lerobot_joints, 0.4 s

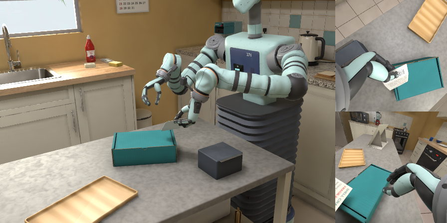R joints 57 12 -22 97 47 -112 115, 605 -23 190, 25 48 -84, 89 -46 0, 18, tips 13 24 104, 18 54 105, 3 55 105. L joints 71 57 -50 86 105 -87 163, 620 178 176, 30 -79 -53, -16 -59 79, 0, tips 13 -33 104, 18 -41 105, 3 -41 105. Torso joints 239. Base. Camera 1227 1062 605, -51 -79 -34, -84 55 -3
{"right_j1.pos": 57.1, "right_j2.pos": 12.3, "right_j3.pos": -21.9, "right_j4.pos": 97.0, "right_j5.pos": 46.6, "right_j6.pos": -112.2, "right_j7.pos": 115.3, "right_grip.pos": 22, "right_thumb_x.pos": 12.8, "right_thumb_y.pos": 24.1, "right_thumb_z.pos": 104.5, "right_index_x.pos": 17.6, "right_index_y.pos": 53.9, "right_index_z.pos": 105.0, "right_middle_x.pos": 3.3, "right_middle_y.pos": 54.7, "right_middle_z.pos": 105.0, "left_j1.pos": 70.9, "left_j2.pos": 56.6, "left_j3.pos": -49.7, "left_j4.pos": 86.3, "left_j5.pos": 105.4, "left_j6.pos": -87.5, "left_j7.pos": 163.2, "left_grip.pos": 0, "left_thumb_x.pos": 13.2, "left_thumb_y.pos": -32.8, "left_thumb_z.pos": 104.4, "left_index_x.pos": 18.3, "left_index_y.pos": -41.3, "left_index_z.pos": 105.2, "left_middle_x.pos": 3.0, "left_middle_y.pos": -40.9, "left_middle_z.pos": 104.6, "t1.pos": 239.2, "forward.pos": 0.0, "left.pos": 0.0, "turn_left.pos": 0.0}

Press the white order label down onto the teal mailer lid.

{"right_j1.pos": 57.0, "right_j2.pos": 12.3, "right_j3.pos": -21.9, "right_j4.pos": 97.1, "right_j5.pos": 46.7, "right_j6.pos": -112.3, "right_j7.pos": 115.3, "right_grip.pos": 21, "right_thumb_x.pos": 12.8, "right_thumb_y.pos": 24.5, "right_thumb_z.pos": 104.0, "right_index_x.pos": 17.5, "right_index_y.pos": 54.0, "right_index_z.pos": 105.0, "right_middle_x.pos": 3.3, "right_middle_y.pos": 54.8, "right_middle_z.pos": 105.0, "left_j1.pos": 78.7, "left_j2.pos": 41.8, "left_j3.pos": -52.1, "left_j4.pos": 69.7, "left_j5.pos": 103.3, "left_j6.pos": -87.9, "left_j7.pos": 157.0, "left_grip.pos": 0, "left_thumb_x.pos": 14.1, "left_thumb_y.pos": -45.6, "left_thumb_z.pos": 99.3, "left_index_x.pos": 16.9, "left_index_y.pos": -33.3, "left_index_z.pos": 101.8, "left_middle_x.pos": 3.6, "left_middle_y.pos": -38.1, "left_middle_z.pos": 102.6, "t1.pos": 239.2, "forward.pos": 0.0, "left.pos": 0.0, "turn_left.pos": 0.0}
